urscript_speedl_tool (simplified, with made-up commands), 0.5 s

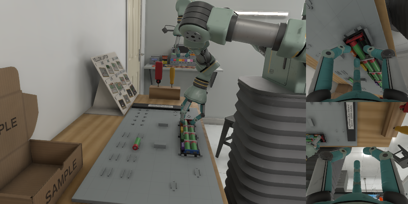R 146 86 1205, 0 100 0, 58 0 82, 36, tips 0 -27 147, 23 13 147, -23 13 147. L 151 335 922, -28 96 2, 95 28 -10, 36, tips 0 27 147, 22 -13 146, -22 -13 146. Base. Camera 376, 1 27 96, 100 -3 0

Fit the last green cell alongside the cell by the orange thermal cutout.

right: speedl(in_tool([-0.006, -0.024, -0.008, 0.00, 0.00, 0.06]), a=5)
right: rq_move(190)
right: set_thumb([0.000, 0.000, 0.000])
right: set_index([0.000, 0.000, 0.000])
right: set_middle([0.000, 0.000, 0.000])
left: speedl(in_tool([-0.016, -0.019, -0.062, -0.01, 0.00, -0.04]), a=5)
left: rq_move(190)
left: set_thumb([0.000, 0.000, 0.000])
left: set_index([0.000, 0.000, 0.000])
left: set_middle([-0.002, 0.000, 0.001])
set_base([0.000, 0.000, 0.000])
